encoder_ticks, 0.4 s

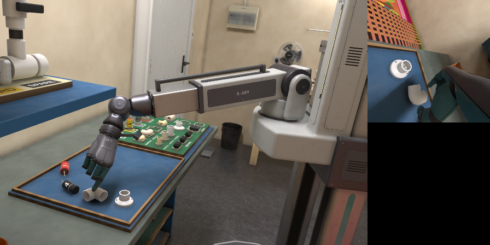R joints -22 79 129 40 -60 -102, 635 341 869, 34 7 -94, -21 98 0, 29, tips 15 15 122, 15 80 123, 6 36 87, -9 31 79, -18 32 70. Torso joints 678. Base. Camera 383 1162 1337, 2 -95 -30, -99 -5 11
1803,2947,129,2499,1369,884,29,15,15,122,15,80,123,6,36,87,-9,31,79,-18,32,70,678,0,0,2048

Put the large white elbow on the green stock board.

1804,2939,130,2502,1374,877,29,15,15,122,15,80,123,6,36,87,-9,31,78,-18,33,71,678,0,0,2048
